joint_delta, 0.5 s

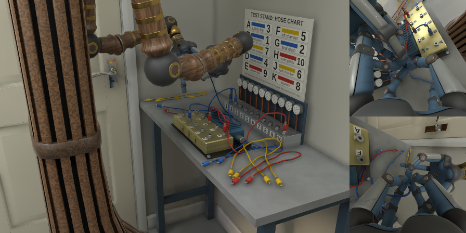R joints 7 6 -30 92 58 -86 -34, 489 164 1065, -21 80 -56, 59 56 58, 8, tips 0 -13 179, 13 0 178, 0 14 178, -14 0 178. L joints -9 -11 25 111 50 -98 7, 484 185 1042, 17 -68 -71, -97 -25 0, 0, tips 0 9 162, 124 0 174, 0 -10 163, -128 0 172. Torso joints 678. Camera -202 -1204 1485, 35 86 -38, 92 -39 -3

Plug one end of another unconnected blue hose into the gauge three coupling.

R501499501502501499499492t500530478i459500466m500460467r541500467 L513501521484504486466510t500507500i505500497m500493500r495500497
